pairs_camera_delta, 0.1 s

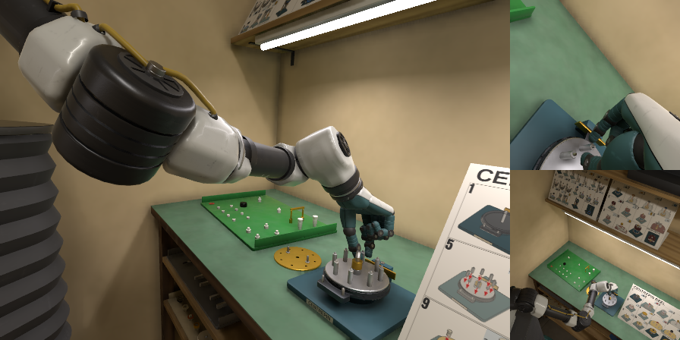R 208 158 546, 8 100 2, 83 -8 56, 5, tips 15 32 124, 15 62 126, 6 43 72, -10 39 65, -22 38 59. Base. Camera 323, 4 -98 -19

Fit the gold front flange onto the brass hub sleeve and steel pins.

position x=+0 y=-18 z=-2 rotation rx=+0.0 ry=+1.0 rz=+0.2 thumb thumb_x=+0 thumb_y=+0 thumb_z=+0 index index_x=+0 index_y=+0 index_z=+0 middle middle_x=+0 middle_y=+0 middle_z=+2 ring ring_x=+0 ring_y=+0 ring_z=+0 little little_x=+1 little_y=+1 little_z=+1 | base forward=+0 left=+0 turn_left=+0.0
